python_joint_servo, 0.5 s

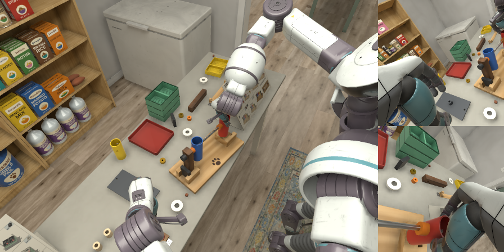R joints 123 30 -118 126 -110 102 -52, 542 -121 997, -18 -22 -96, 79 -61 -1, 28, tips 22 24 153, 22 89 155, 9 55 78. L joints -28 78 58 122 104 -55 -19, 532 435 1151, 15 -15 -98, -77 60 -21, 47, tips 21 -24 153, 33 -91 155, 9 -92 155. Torso joints 505. Base. Camera 208 632 1907, 38 -53 -76, -85 -53 -6
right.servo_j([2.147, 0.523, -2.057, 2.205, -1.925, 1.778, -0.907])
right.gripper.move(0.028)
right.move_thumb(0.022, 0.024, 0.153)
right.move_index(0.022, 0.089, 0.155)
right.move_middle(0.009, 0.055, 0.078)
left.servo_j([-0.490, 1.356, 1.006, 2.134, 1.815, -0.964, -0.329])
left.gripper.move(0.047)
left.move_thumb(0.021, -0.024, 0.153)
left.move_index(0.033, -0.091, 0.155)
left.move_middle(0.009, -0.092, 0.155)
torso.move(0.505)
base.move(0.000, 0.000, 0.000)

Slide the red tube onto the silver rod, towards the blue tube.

right.servo_j([2.172, 0.360, -2.054, 2.101, -1.830, 1.745, -0.867])
right.gripper.move(0.013)
right.move_thumb(0.023, 0.038, 0.151)
right.move_index(0.024, 0.076, 0.152)
right.move_middle(0.009, 0.056, 0.078)
left.servo_j([-0.489, 1.356, 1.007, 2.135, 1.814, -0.964, -0.328])
